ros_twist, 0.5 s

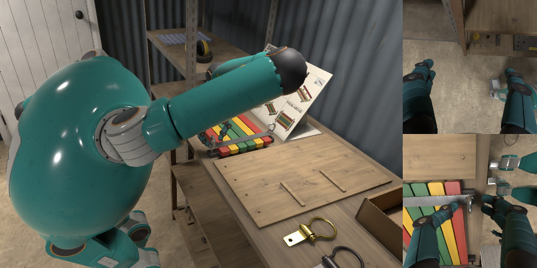R 366 -16 899, 0 1 -100, -100 -3 0, 41, tips 0 -29 145, 12 29 146, -12 29 147. L 163 372 583, 51 0 -86, 0 -100 0, 126, tips 0 75 145, 12 -74 147, -12 -74 147. Base. Camera 6 -721 1441, 34 76 -55, 92 -39 3

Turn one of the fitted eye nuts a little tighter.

right_twist: {linear: {x: 0.004, y: 0.001, z: 0.000}, angular: {x: -0.03, y: -0.01, z: 1.23}}
right_gripper: {position: 0.041}
right_thumb: {thumb_x: 0.000, thumb_y: 0.000, thumb_z: 0.000}
right_index: {index_x: 0.000, index_y: 0.000, index_z: 0.000}
right_middle: {middle_x: 0.000, middle_y: 0.000, middle_z: 0.000}
left_twist: {linear: {x: 0.000, y: 0.000, z: 0.000}, angular: {x: 0.00, y: 0.00, z: 0.00}}
left_gripper: {position: 0.126}
left_thumb: {thumb_x: 0.000, thumb_y: 0.000, thumb_z: 0.000}
left_index: {index_x: 0.000, index_y: 0.000, index_z: 0.000}
left_middle: {middle_x: 0.000, middle_y: 0.000, middle_z: 0.000}
cmd_vel: {linear: {x: 0.000, y: 0.000}, angular: {z: 0.000}}
